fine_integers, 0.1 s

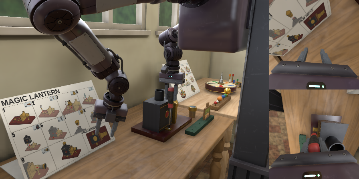R 284 -184 991, -2 -1 -100, 99 16 -2, 29. L 350 200 934, 32 -2 -95, -67 -71 -21, 44. Base. Camera -179 750 1292, 57 -78 -25, -81 -59 2
28434,-18447,99149,-20357,-23838,239,2900,35008,19982,93369,-27785,11482,-4635,4448,0,0,0

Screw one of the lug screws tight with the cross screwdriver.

28449,-18548,98751,-18365,-25409,252,0,34980,19978,93359,-27782,11482,-4639,4448,-12,-7,0
